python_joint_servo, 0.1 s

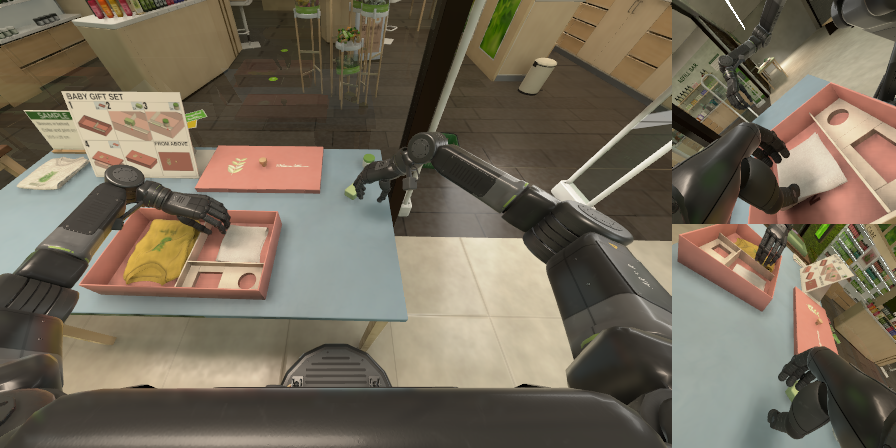R joints 68 34 -70 77 90 -58 -38, 555 -107 115, 6 0 -100, 32 95 2, 41, tips 14 19 125, 21 75 126, 4 75 126, -12 76 122, -28 77 109. L joints 44 52 -37 63 114 -92 -95, 450 347 87, 0 -28 -96, 6 96 -28, 38, tips 15 -21 124, 21 -73 125, 4 -74 125, -13 -74 122, -28 -75 109. Torso joints 330. Base. Head 0 52. Camera 75 1 615, 60 0 -80, 0 -100 0
right.servo_j([1.182, 0.588, -1.221, 1.340, 1.567, -1.019, -0.670])
right.gripper.move(0.041)
right.move_thumb(0.014, 0.019, 0.125)
right.move_index(0.021, 0.075, 0.126)
right.move_middle(0.004, 0.075, 0.126)
right.move_ring(-0.012, 0.076, 0.122)
right.move_little(-0.028, 0.077, 0.109)
left.servo_j([0.763, 0.909, -0.651, 1.095, 1.985, -1.607, -1.666])
left.gripper.move(0.038)
left.move_thumb(0.015, -0.021, 0.124)
left.move_index(0.021, -0.073, 0.125)
left.move_middle(0.004, -0.074, 0.125)
left.move_ring(-0.013, -0.074, 0.122)
left.move_little(-0.028, -0.075, 0.109)
torso.move(0.330)
base.move(0.000, 0.000, 0.000)
head.move(-0.002, 0.909)

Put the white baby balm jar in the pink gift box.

right.servo_j([1.190, 0.591, -1.219, 1.340, 1.563, -1.022, -0.652])
right.gripper.move(0.046)
right.move_thumb(0.015, 0.015, 0.125)
right.move_index(0.021, 0.079, 0.126)
right.move_middle(0.004, 0.079, 0.126)
right.move_ring(-0.012, 0.080, 0.122)
right.move_little(-0.028, 0.081, 0.109)
left.servo_j([0.765, 0.915, -0.651, 1.112, 1.982, -1.605, -1.651])
left.gripper.move(0.046)
left.move_thumb(0.015, -0.015, 0.124)
left.move_index(0.021, -0.079, 0.125)
left.move_middle(0.004, -0.080, 0.125)
left.move_ring(-0.013, -0.080, 0.122)
left.move_little(-0.028, -0.080, 0.109)
